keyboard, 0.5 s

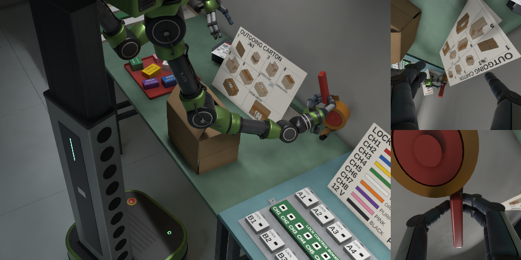R 518 1281 1523, 51 1 86, -80 38 47, 15, tips 0 -16 144, 12 17 146, -12 16 146. L 133 1168 1838, 47 83 -30, 47 5 88, 111, tips 0 65 145, 12 -64 147, -12 -64 147. Base. Camera 1513, 1 69 72, 100 -1 0

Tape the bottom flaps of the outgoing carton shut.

R> a27 r27 s1 k16 q7 l22 x15
